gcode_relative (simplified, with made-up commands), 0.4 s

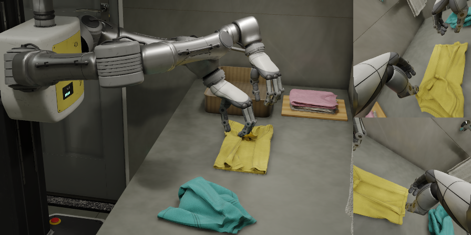R 670 -117 119, 0 0 -100, 97 -22 0, 30, tips 15 27 134, 25 74 135, 7 74 135, -11 74 131. L 731 106 130, 0 -1 -100, -74 67 -1, 30, tips 15 -28 134, 24 -74 135, 6 -74 135, -11 -74 131. Base. Camera 793 -1502 726, -19 90 -38, 98 21 0

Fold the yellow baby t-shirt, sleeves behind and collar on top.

T1 G91 G1 X5.4 Y-0.1 Z-5.0 A-0.3 B-0.4 C-12.1 S30.0
T2 G91 G1 X-11.8 Y7.9 Z-5.8 A-1.5 B-0.9 C-8.5 S30.2
